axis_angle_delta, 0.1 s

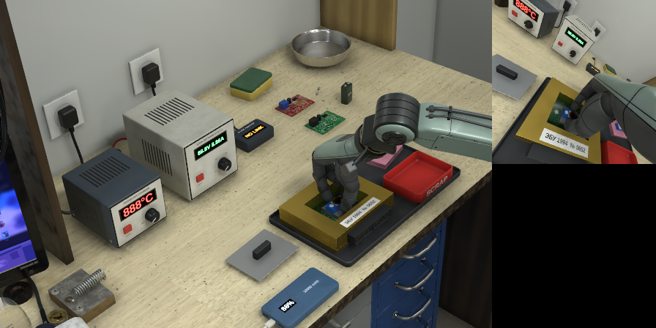R 421 350 45, 0 0 -100, 98 17 0, 13, tips 20 33 149, 21 79 150, 8 53 89, -13 49 79. Camera -588 1013 1027, 73 -35 -59, -48 -88 -7

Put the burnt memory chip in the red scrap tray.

position: 0.0 0.0 0.0; gripper: 1.3; thumb: 0.0 0.1 0.0; index: 0.0 -0.2 0.0; middle: 0.0 0.0 0.0; ring: 0.0 0.0 -0.1
